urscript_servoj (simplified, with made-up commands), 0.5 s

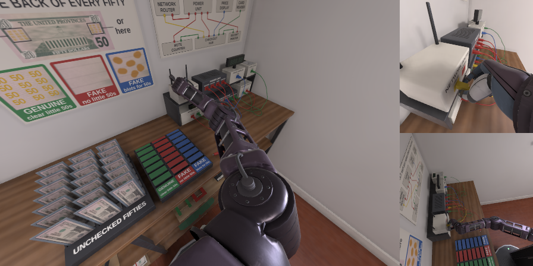R joints 60 53 -42 57 19 -75 115, 594 -576 216, 56 -15 -81, -27 -96 -1, 8, tips 11 25 104, 13 54 106, 6 37 53, -8 36 47, -18 35 42. Torso joints 699. Base. Head -52 45. Camera 101 -68 622, 43 -56 -71, -79 -62 0
servoj([1.0552, 0.9302, -0.7372, 0.9874, 0.3330, -1.3099, 1.9985])
rq_move(230)
set_thumb([0.011, 0.025, 0.104])
set_index([0.013, 0.054, 0.106])
set_middle([0.006, 0.037, 0.053])
set_ring([-0.008, 0.036, 0.047])
set_little([-0.018, 0.035, 0.042])
set_torso([0.699])
set_base([0.000, 0.000, 0.0000])
set_head([-0.9084, 0.7844])

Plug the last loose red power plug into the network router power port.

servoj([0.9040, 1.0961, -0.6503, 1.3087, 0.3985, -1.3686, 2.1508])
rq_move(213)
set_thumb([0.012, 0.021, 0.105])
set_index([0.013, 0.057, 0.105])
set_middle([0.005, 0.036, 0.062])
set_ring([-0.008, 0.034, 0.054])
set_little([-0.018, 0.033, 0.047])
set_base([0.000, 0.000, -0.0010])
set_head([-0.9062, 0.7845])
